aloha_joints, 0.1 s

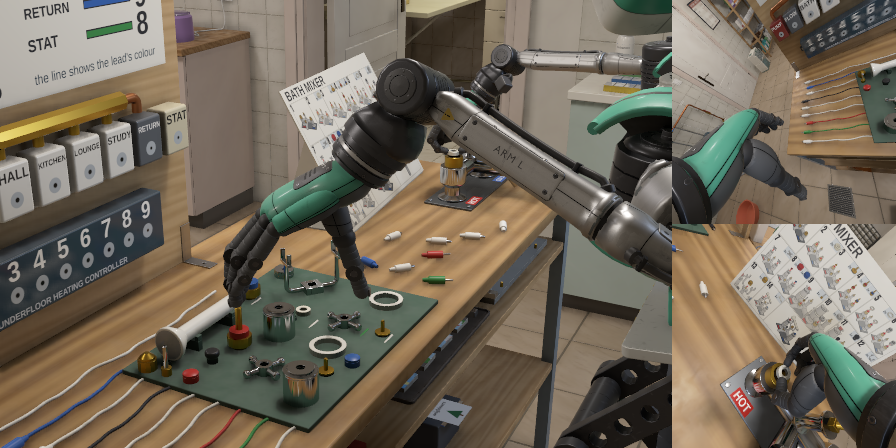R joints 87 72 -86 64 113 -56 -42, 560 -512 99, 0 -1 -100, 90 43 -1, 9, tips 18 30 107, 18 63 108, 6 45 65, -10 43 58, -22 41 52. L joints 101 121 -68 129 83 -82 36, 312 494 273, 1 0 -100, -88 -47 -1, 96, tips 15 12 123, 21 -106 124, 4 -106 125, -13 -107 122, -28 -104 102. Torso joints 268. Base. Camera -108 1169 648, 46 -81 -36, -87 -49 0
[1.762, 2.117, -1.185, 2.260, 1.447, -1.428, 0.632, 1.00, 0.015, 0.012, 0.123, 0.021, -0.106, 0.124, 0.004, -0.106, 0.125, -0.013, -0.107, 0.122, -0.028, -0.104, 0.102, 1.520, 1.262, -1.499, 1.114, 1.970, -0.972, -0.735, 0.10, 0.018, 0.030, 0.107, 0.018, 0.063, 0.108, 0.006, 0.045, 0.065, -0.010, 0.043, 0.058, -0.022, 0.041, 0.052, 0.268, 0.000, 0.000, 0.000]

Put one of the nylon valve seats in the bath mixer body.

[1.762, 2.117, -1.185, 2.260, 1.447, -1.428, 0.632, 1.00, 0.015, 0.012, 0.123, 0.021, -0.106, 0.124, 0.004, -0.106, 0.125, -0.013, -0.107, 0.122, -0.028, -0.104, 0.102, 1.510, 1.261, -1.499, 1.112, 1.976, -0.964, -0.741, 0.00, 0.018, 0.033, 0.105, 0.019, 0.058, 0.106, 0.006, 0.044, 0.065, -0.011, 0.042, 0.058, -0.022, 0.041, 0.052, 0.268, 0.000, 0.000, 0.000]
